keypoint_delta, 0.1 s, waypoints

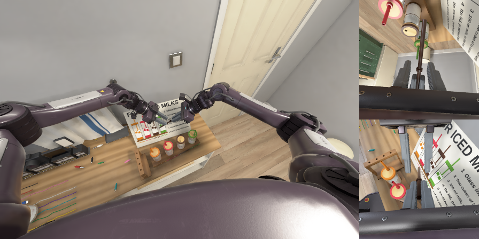R -30 540 382, -71 71 0, 0 0 100, 7. L -83 554 382, 71 70 -6, 4 4 100, 30. Base. Camera 831, 0 82 57, 100 0 0

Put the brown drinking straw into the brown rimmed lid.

R499499500501501505501501496 L437471487500500508500499492 B500500500
